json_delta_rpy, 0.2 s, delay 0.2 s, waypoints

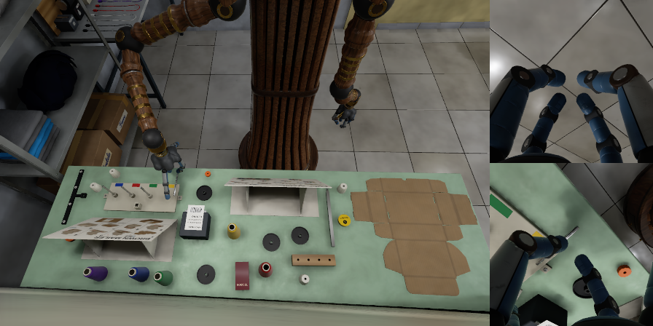R 443 -546 845, 1 0 -100, -3 100 0, 21, tips 0 -20 179, 145 0 159, 0 21 179, -146 0 158. L -178 441 425, 0 0 -100, 0 -100 0, 30, tips 0 24 178, 25 0 179, 0 -25 179, -25 0 179. Base. Camera 977 -105 1975, -46 -7 -89, -6 100 -5

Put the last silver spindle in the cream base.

{"right": {"position": {"x": -2.9, "y": 0.5, "z": -1.9}, "rotation": {"roll": 0.1, "pitch": 0.2, "yaw": 0.0}, "grip": 0.10, "thumb": {"thumb_x": 0.0, "thumb_y": 0.4, "thumb_z": 0.0}, "index": {"index_x": 1.7, "index_y": 0.0, "index_z": -1.2}, "middle": {"middle_x": 0.0, "middle_y": -0.2, "middle_z": 0.2}, "ring": {"ring_x": 0.8, "ring_y": 0.0, "ring_z": 0.2}}, "left": {"position": {"x": 0.6, "y": -0.1, "z": 0.3}, "rotation": {"roll": -0.1, "pitch": 0.0, "yaw": 0.0}, "thumb": {"thumb_x": 0.0, "thumb_y": 0.8, "thumb_z": -0.1}, "index": {"index_x": 0.1, "index_y": 0.0, "index_z": 0.0}, "ring": {"ring_x": -0.1, "ring_y": 0.0, "ring_z": 0.0}}, "base": {"forward": 0.4, "left": 0.0, "turn_left": 0.0}}
